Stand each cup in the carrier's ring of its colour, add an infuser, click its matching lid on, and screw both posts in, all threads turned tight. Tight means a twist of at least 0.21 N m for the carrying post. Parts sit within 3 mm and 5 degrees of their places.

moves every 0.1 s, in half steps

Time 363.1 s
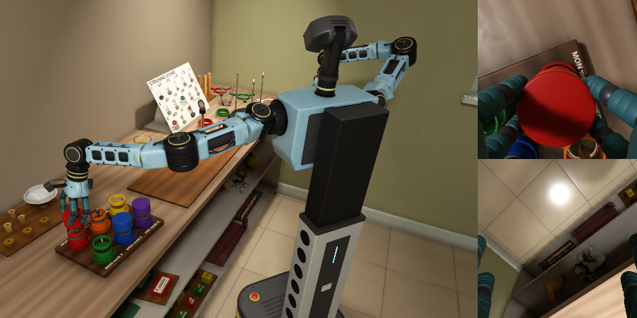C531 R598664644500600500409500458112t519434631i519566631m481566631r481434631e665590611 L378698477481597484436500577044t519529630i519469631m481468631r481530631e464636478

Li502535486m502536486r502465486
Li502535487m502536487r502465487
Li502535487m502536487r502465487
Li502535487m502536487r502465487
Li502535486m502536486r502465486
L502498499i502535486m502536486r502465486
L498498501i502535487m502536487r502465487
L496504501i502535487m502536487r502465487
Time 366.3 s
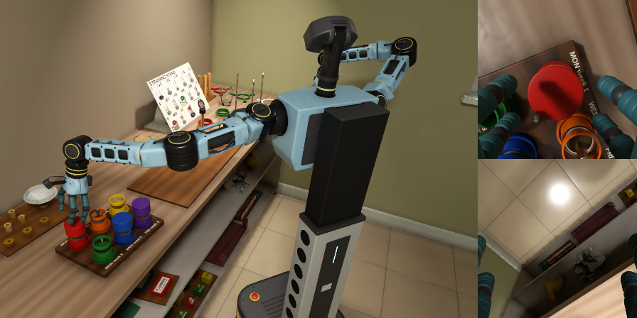C531 R599663644500600500409500458112t519434631i519566631m481566631r481434631e665590611 L377695478481597484436500577064t519540631i519460631m481459631r481540631e464636478

hold
Lm500501500
hold
hold
B501500500
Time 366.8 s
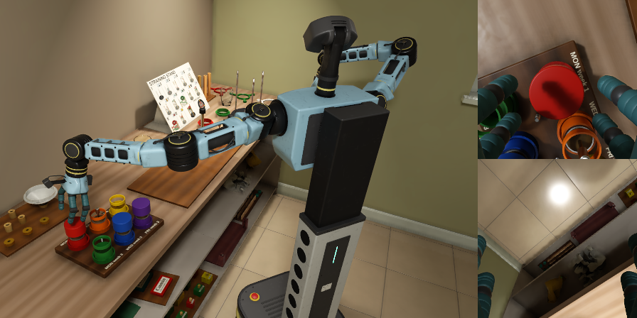C531 R599664644500600500409500458112t519434631i519566631m481566631r481434631e665590611 L377695478481597484436500577064t519540631i519460631m481460631r481540631e464636478

B508497500
B521491500
B535485501
B546480501
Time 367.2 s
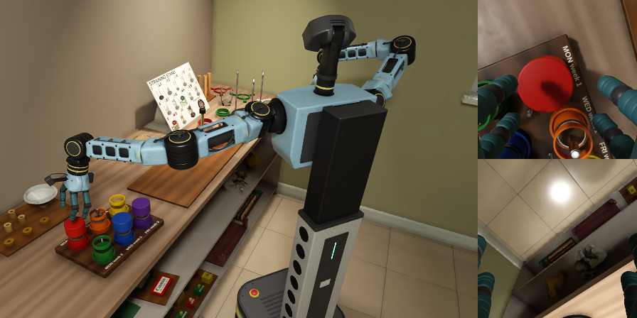C531 R598663650500600501409500458112t519434631i519566631m481566631r481434631e665591619 L377695484481597484436500577064t519540631i519460631m481460631r481540631e464636486

B551478501
B551478500
B546481501
B535485501
